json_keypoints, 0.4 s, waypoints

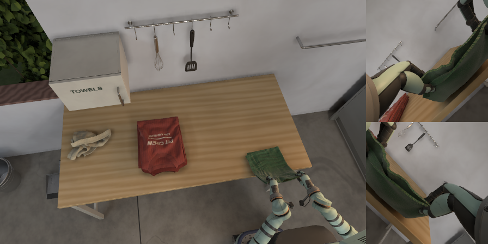R 439 -86 921, 55 4 -83, 83 6 56, 1, tips 13 31 105, 18 44 106, 4 44 106. L 436 80 921, 55 -2 -83, -83 3 -55, 1, tips 13 -30 106, 19 -44 106, 3 -44 106. Base. Camera 138 614 2335, 46 -7 -89, -14 -99 0
{"right": {"points": [372.5, -89.9, 1020.9, 430.4, -86.2, 915.3, 447.5, -85.0, 926.8], "thumb": [12.9, 30.6, 105.2], "index": [18.0, 43.5, 105.8], "middle": [4.1, 44.0, 106.0]}, "left": {"points": [369.8, 83.1, 1020.6, 427.4, 80.6, 914.8, 445.0, 79.8, 926.5], "thumb": [12.9, -30.2, 105.9], "index": [18.7, -44.4, 106.2], "middle": [3.1, -43.5, 106.4]}, "base": [0.0, 0.0, 0.000]}

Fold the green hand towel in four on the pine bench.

{"right": {"points": [360.1, -89.5, 1042.9, 407.8, -87.0, 932.4, 425.4, -85.8, 941.8], "thumb": [17.8, 69.5, 82.5], "index": [14.8, 17.9, 90.9], "middle": [4.1, 29.7, 96.9]}, "left": {"points": [357.5, 82.0, 1042.6, 405.0, 79.7, 931.9, 422.7, 79.0, 941.3], "thumb": [18.7, -72.0, 81.2], "index": [14.1, -16.6, 90.2], "middle": [4.9, -28.8, 97.2]}, "base": [0.0, -0.2, 0.000]}
